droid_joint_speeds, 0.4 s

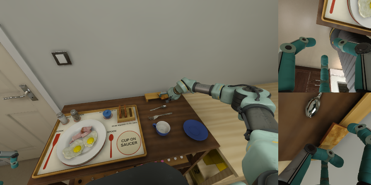R joints 76 54 -96 77 -123 51 -165, 645 -406 73, 50 3 -87, 86 6 50, 82, tips 0 28 102, 52 30 147, -52 30 147. L joints 75 84 -74 127 -127 111 -46, 337 412 189, 1 0 -100, 61 -79 0, 44, tips 0 30 147, 26 -15 147, -26 -15 147. Torso joints 465. Base. Head -15 40. Camera 107 -22 651, 74 -20 -65, -27 -96 0

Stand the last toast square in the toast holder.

[-0.04, -0.05, 0.01, -0.08, 0.02, -0.04, -0.02, 0.42, 0.000, 0.000, -0.002, 0.000, 0.000, 0.000, 0.000, 0.000, 0.000, 0.00, 0.00, 0.00, 0.00, 0.00, 0.00, 0.00, 0.69, 0.000, 0.000, 0.000, 0.000, 0.000, 0.000, 0.000, 0.000, 0.000, 0.000, 0.000, 0.000, 0.000, 0.00, 0.00]
